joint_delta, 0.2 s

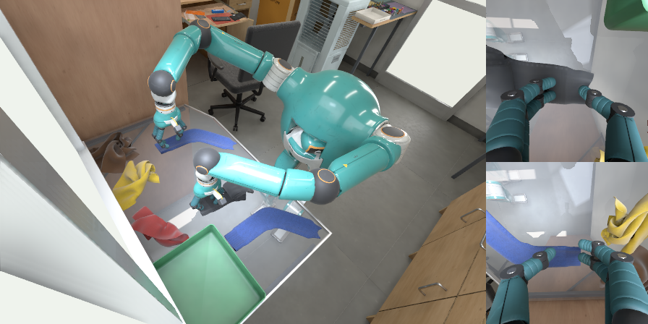R joints 131 82 -100 94 109 -85 41, 537 -319 935, 0 -1 -100, 100 -7 0, 34, tips 0 -26 145, 12 25 147, -12 25 146. L joints 120 21 -78 57 -85 89 56, 572 -69 858, -2 0 -100, 99 -10 -2, 34, tips 0 26 145, 12 -25 147, -12 -25 147. Torso joints 378. Base. Camera 814 227 1574, -50 -38 -78, -71 69 12

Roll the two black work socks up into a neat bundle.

R500500500499500500500501t500500500i500500500m500500500 L498502499507500499505491t500496501i500505500m500505500
